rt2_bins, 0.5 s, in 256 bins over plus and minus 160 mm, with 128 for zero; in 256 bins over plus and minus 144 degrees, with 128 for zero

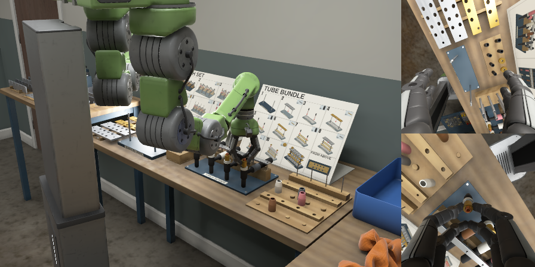R 463 46 957, 0 0 -100, -93 37 0, 11, tips 18 -13 147, 18 14 146, -18 5 143, -18 -6 143. L 301 589 1069, 0 0 -100, 100 -9 0, 126, tips 18 74 147, 18 -74 147, -18 -74 147, -18 74 147. Base. Camera -263 -995 1529, 44 82 -35, 88 -48 0

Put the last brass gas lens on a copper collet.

0 135 115 128 128 128 71 254 128 128 128 128 128 128 128 128 128 128 128 128 128 128 128 128 128 128 0 128 128 128 128 128 128 128 128 128 128 128 128 128 128 128
